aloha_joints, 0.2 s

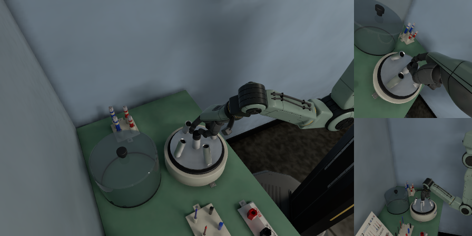R joints -26 -4 123 -24 -100 47, 462 115 983, -12 7 -99, 86 -49 -14, 0, tips 41 93 113, 47 137 142, 7 48 77, -13 45 71. Torso joints 792. Base. Camera 448 626 1669, 18 -63 -76, -97 -26 -2
[-0.453, -0.075, 2.146, -0.419, -1.750, 0.828, 0.00, 0.041, 0.093, 0.113, 0.047, 0.137, 0.142, 0.007, 0.048, 0.077, -0.013, 0.045, 0.071, 0.792, 0.000, 0.000, 0.000]

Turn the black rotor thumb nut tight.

[-0.477, -0.110, 2.183, -0.437, -1.764, 0.854, 0.00, 0.042, 0.093, 0.114, 0.040, 0.135, 0.144, 0.007, 0.048, 0.077, -0.013, 0.045, 0.071, 0.792, 0.000, 0.000, 0.000]
